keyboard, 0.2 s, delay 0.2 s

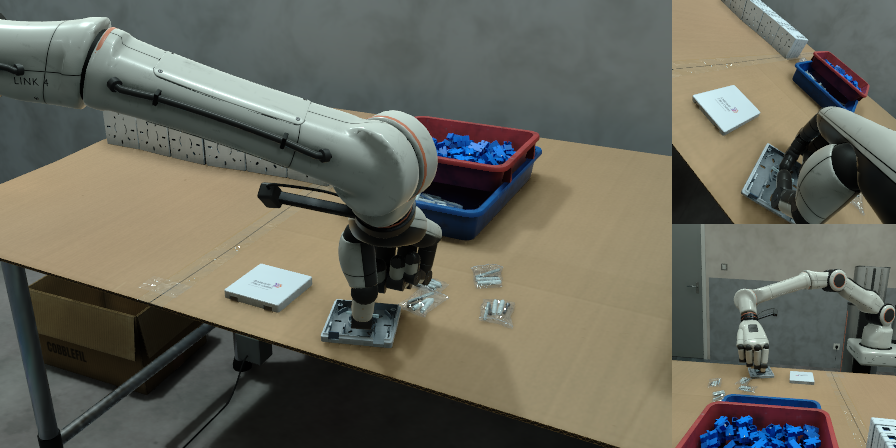R 24 520 851, -7 100 1, 19 0 98, 0, tips 24 57 154, 26 75 156, 9 63 92, -14 59 82, -31 59 74. Camera 529, -1 42 91, 100 2 0

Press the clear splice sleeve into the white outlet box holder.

> f2
